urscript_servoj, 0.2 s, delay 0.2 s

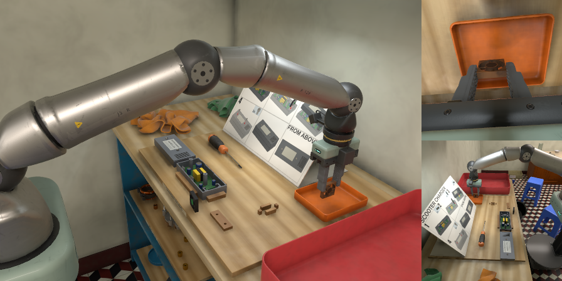R joints 6 66 -3 47 3 68 81, 743 -93 882, 0 0 -100, 100 1 0, 39. Torso joints 534. Camera 119 -633 1391, 42 79 -45, 88 -47 1
servoj([0.1087, 1.1442, -0.0590, 0.8182, 0.0587, 1.1789, 1.4056])
rq_move(165)
set_torso([0.534])

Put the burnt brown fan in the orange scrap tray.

servoj([0.1084, 1.1753, -0.0597, 0.8242, 0.0613, 1.1406, 1.4043])
rq_move(188)
